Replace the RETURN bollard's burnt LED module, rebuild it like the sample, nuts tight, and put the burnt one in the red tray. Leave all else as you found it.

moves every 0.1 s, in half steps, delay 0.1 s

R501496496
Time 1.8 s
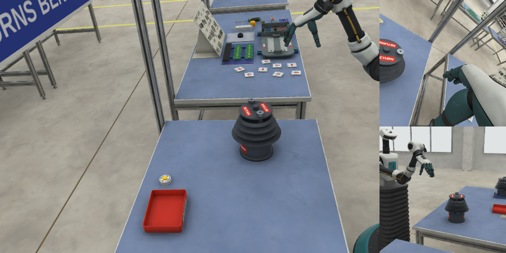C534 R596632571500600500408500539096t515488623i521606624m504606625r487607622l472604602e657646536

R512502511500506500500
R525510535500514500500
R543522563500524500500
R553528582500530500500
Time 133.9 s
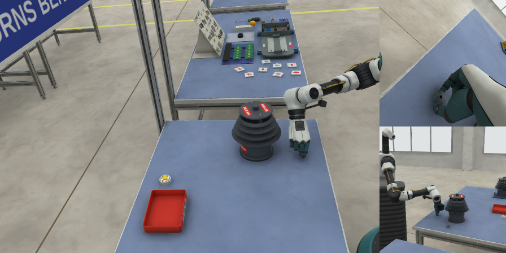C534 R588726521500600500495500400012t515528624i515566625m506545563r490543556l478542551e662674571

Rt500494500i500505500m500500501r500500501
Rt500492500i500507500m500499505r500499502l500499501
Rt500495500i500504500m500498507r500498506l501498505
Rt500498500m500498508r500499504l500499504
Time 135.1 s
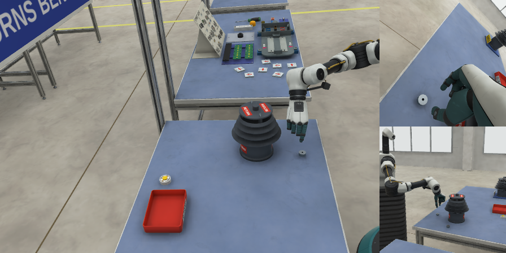C534 R586703523500600500478500402022t515521624i515573625m506543574r490540566l479539559e659657583

R459396536500532500500
R452400540500532500500
R446404545500532500500
R444412548498532500500
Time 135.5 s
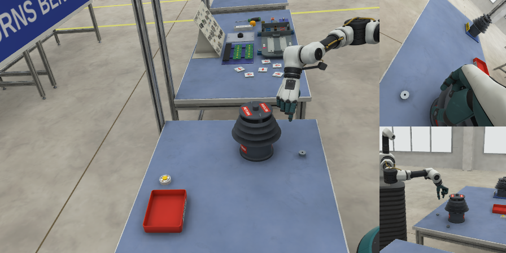C534 R577683531500600500458500409022t515521624i515573625m506543574r490540566l479538559e656633590

R440416554500532500500
R436422555500532500500
R433428558500532500500
R428434561500532500500
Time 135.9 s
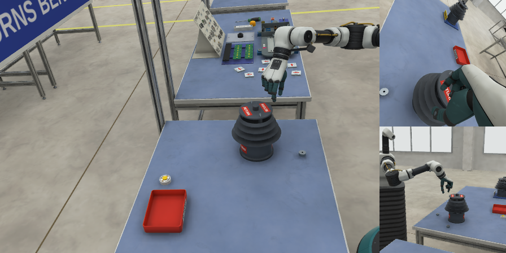C534 R563665543500600499437499423022t515521624i515573625m506543574r490540566l479538559e650641583

R426442563502530500500
R423458564502530500500
R428478561502530500500
R443510550504526501500
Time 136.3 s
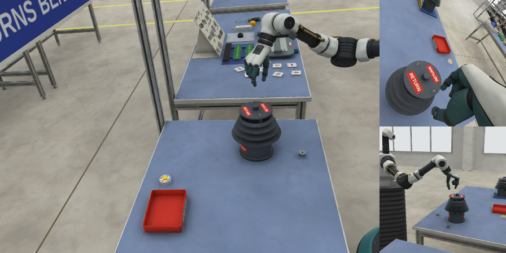C534 R548657556500600498422499438022t515521624i515573625m506543574r490540566l479538559e636645567

R461532534504520501500
R481542520504516501500
R494536509502512500500
R501520502
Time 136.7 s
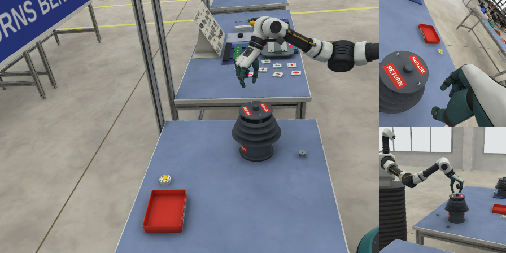C534 R542664561501600500415500447022t515521624i515573625m506543574r490540566l479538559e633646563

hold
hold
hold
B502502498
B507509494
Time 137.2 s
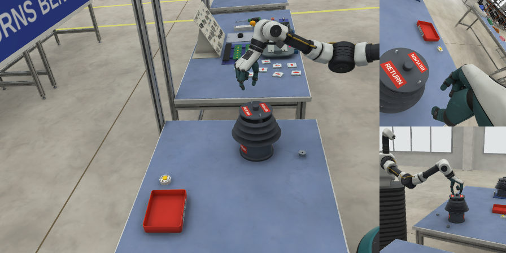C534 R542665561500600500415500448022t515521624i515573625m506543574r490540566l479538559e634647563

B515518488
B522527482
B529535476
B535543472
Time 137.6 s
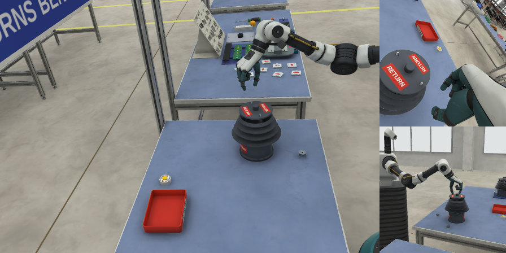C534 R543665557500600500412500452022t515521624i515573625m506543574r490540566l479538559e635647555

B540548468
R500500498 B544551465
B545553463
B546554463
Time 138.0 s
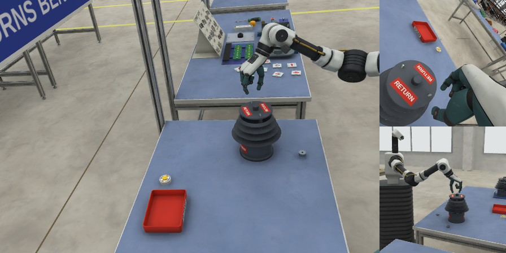C534 R545665549500600500409500459022t515521624i515573625m506543574r490540566l479538559e636647542

B544552464
B543550466
B539546468
B534540472
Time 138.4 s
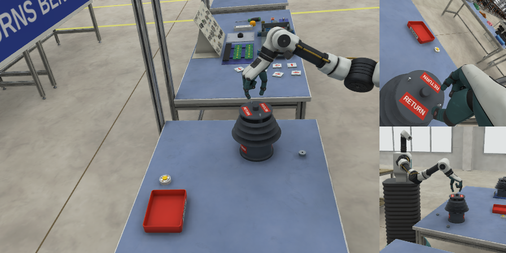C534 R545665540500600500405500469022t515521624i515573625m506543574r490540566l479538559e635647523

B528534477
B521526483
B514517489
B506508494
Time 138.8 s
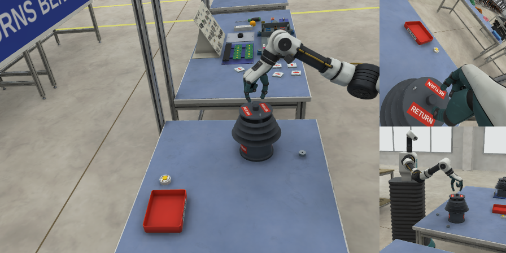C534 R545665535500600500403500475022t515521624i515573625m506543574r490540566l479538559e634647511

hold
hold
hold
hold
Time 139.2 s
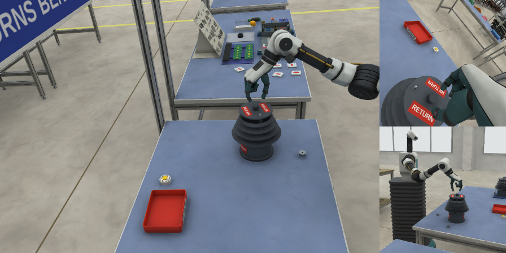C534 R546665536500600500403500475022t515521624i515573625m506543574r490540566l479538559e635647510

hold
hold
hold
hold
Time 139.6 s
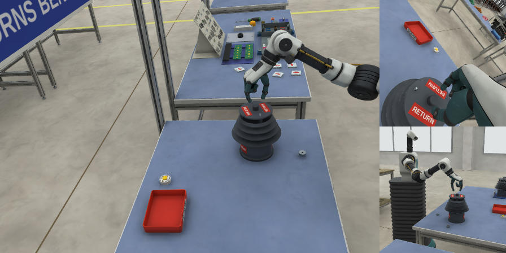C534 R546665534500600500403500475022t515521624i515573625m506543574r490540566l479538559e634647509

R500512498
R497528497t500505499i500496499l500501500
R497536495t500501500i499500500l500501501
R500532498t500505499i500495499m500500499l500501500
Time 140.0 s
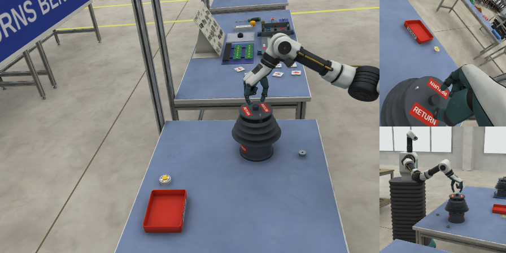C534 R545669535500600500403500475019t515523624i515571625m506543574r490540566l478539559e634648509

R505526497t500499501i500501501m500500501l501500500
R504518499
Rm500500501
hold
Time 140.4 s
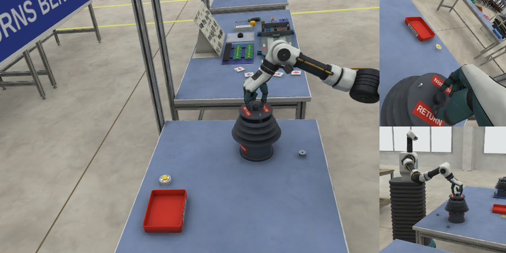C534 R545674535500600500403500475020t515522625i515572626m506543575r490540566l479539559e636650509

hold
Rt500507500i500494500
hold
Ri500493500
Rt500505500i500493500
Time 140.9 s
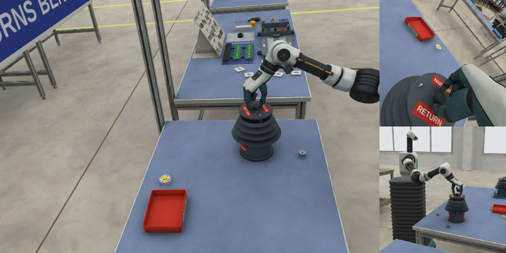C534 R545674535500600500403500475013t515528625i515568626m506543575r490540566l479539559e636650509

Rt500500499i500493500
Ri501492499
Rt500506498i501494498m500500499
R505498497t501514497i502490496m500500497r500500498l500500499
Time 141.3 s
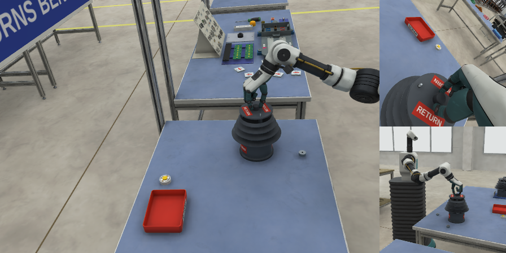C534 R545674535500600500403500475011t515527624i515562626m506543575r490540566l479539559e636650509

Rt501520495i502486495r500500497l500500497
Ri502485495m500500497
Ri502484495m500500497r500500497l501500497
Rt502517495m500500497r500500497
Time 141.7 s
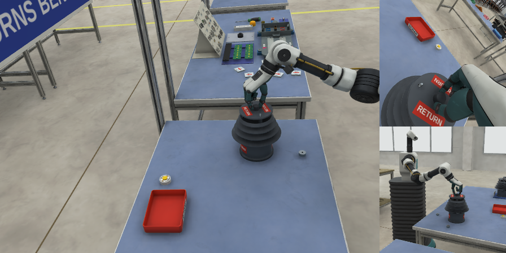C534 R545675535500600500403500475008t515530624i515563626m507544571r490540563l479539557e636651509

Rm500500497l501501498
Rm500500497r500500497l500500498
hold
Rm500500497r500501497l500500498
R502484499
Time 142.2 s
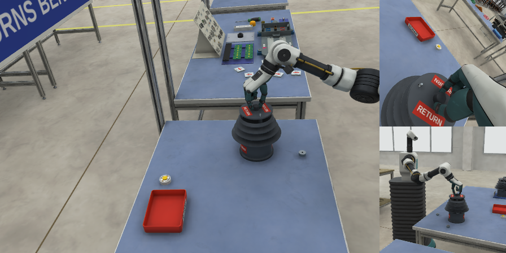C534 R545675535500600500403500475008t515530624i515562626m507544567r490540559l479539554e636651509

R502462499m500500497r500501498l500501498
R509440486501496502500
R522432466501492502500
R537440445500486500500i503483494m500501499r499501499l500501499
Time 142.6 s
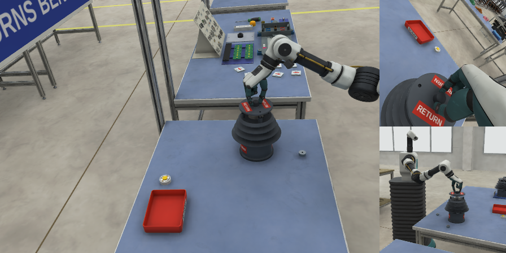C534 R545668533500600500404500474008t515530624i515563626m507544564r490541557l479540551e635649509

R548454427500482500500
R552476416500480500500
R555494412500480500500r500502499
R553512414498480500500
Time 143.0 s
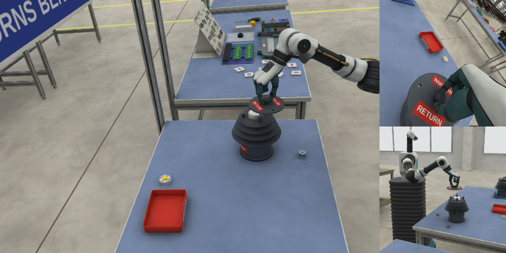C534 R554661519500600501407500463009t515530624i515562626m507545563r490542556l478541551e645647517

R550528419498482500500
R544546426498482500500
R537560439498482500500
R528572449498482500500e521404515
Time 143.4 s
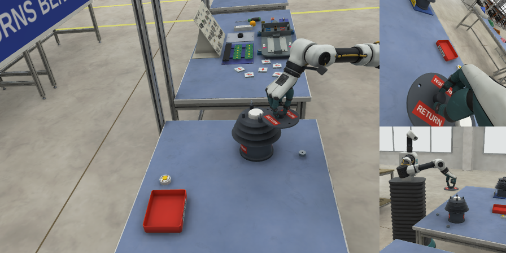C534 R564670503500600501414501450009t515530624i515562626m507545563r490543556l478541551e663628529

R522582460498482500500e510486502
R518590467498480501500e505582495
R514594475498480501500
R511596480500480500500
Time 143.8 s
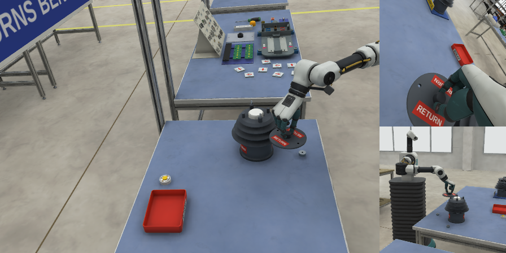C534 R567688497500600500421500439009t515530624i515562626m507545563r490543556l478541551e664636528

R510598484500482500500
R508598485500482500500
R507598489502480500500
R504594493502480500500
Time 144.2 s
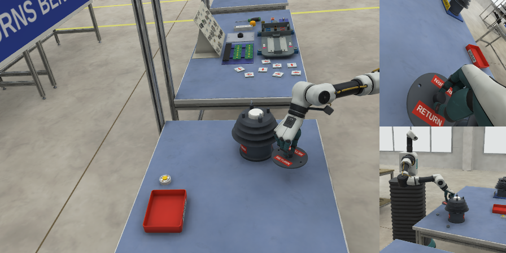C534 R569705494500600499428500431009t515530624i515562626m507545563r490543556l478541551e664655522

R503582497500484500500
R502568499500488500500
R503548497
R502528499
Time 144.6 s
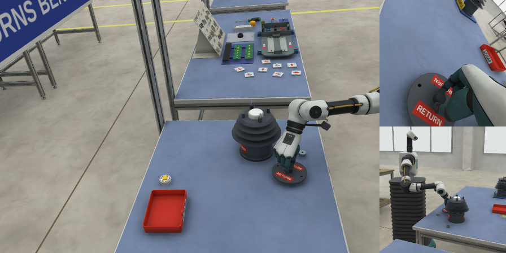C534 R569722494500600499436500423009t515530624i515562626m507545563r490543556l478541551e662669513

R502510499
hold
hold
R500496498
hold
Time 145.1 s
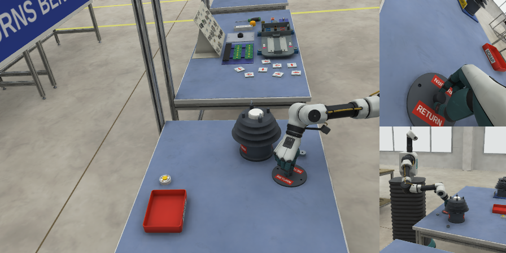C534 R569724494500600500436500423009t515530624i516562626m507545563r490543556l478541551e662672510

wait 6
Rt502514496i502486496
Rt501506499i501494499
Rt500499500i500501500
Rt500497500i500502500
Rt500495500i500504500
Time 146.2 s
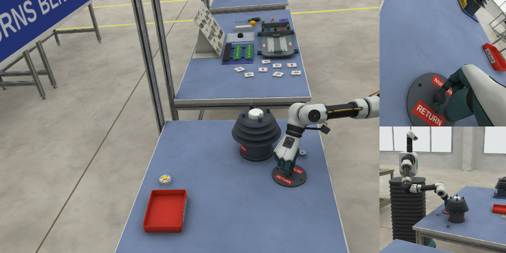C534 R569724494500600500436500423011t515528625i515564626m507545563r490543556l478541551e662672510

Rt500492499i500509499m500500502r500498504l500499503
Rt500495500m500499507
Rm500498508r500498507l501498506
Ri500501500m499499507r500500504l501499503
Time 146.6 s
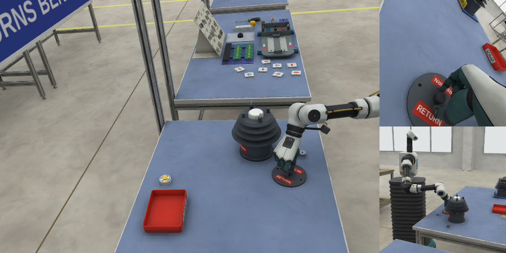C534 R569724494500600500436500423021t515522624i515571625m507544566r490542558l478540553e662672510

R502478499m499500505r500500504
R502454500500502500500r500500502l500500502
R499424506500508500500r500500502
R497406512500516500500r500500502
